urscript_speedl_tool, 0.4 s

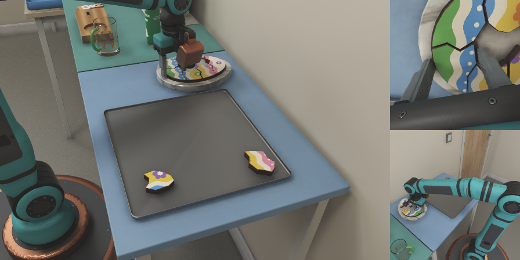R -51 551 962, 0 100 0, 82 0 58, 61. Camera 589, 2 64 77, 100 -3 0

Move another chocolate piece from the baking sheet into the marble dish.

speedl(in_tool([0.000, 0.000, -0.019, 0.00, 0.00, 0.00]), a=5)
rq_move(113)
